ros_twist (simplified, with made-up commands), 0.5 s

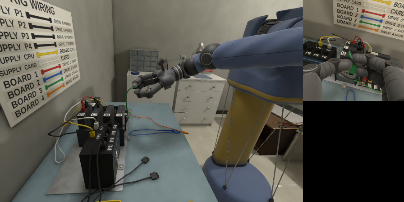R 258 -924 1035, 12 -90 -42, -98 -18 12, 2, tips 0 -14 157, 15 6 159, -15 14 161. Base. Camera 787 -901 1231, -91 9 -41, 7 100 7

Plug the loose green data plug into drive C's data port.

twist: {linear: {x: 0.053, y: -0.087, z: -0.015}, angular: {x: -0.45, y: -0.01, z: -0.11}}
gripper: {position: 0.000}
thumb: {thumb_x: 0.000, thumb_y: 0.000, thumb_z: 0.000}
index: {index_x: 0.000, index_y: 0.000, index_z: 0.000}
middle: {middle_x: 0.000, middle_y: 0.000, middle_z: 0.000}
cmd_vel: {linear: {x: 0.000, y: 0.000}, angular: {z: 0.000}}
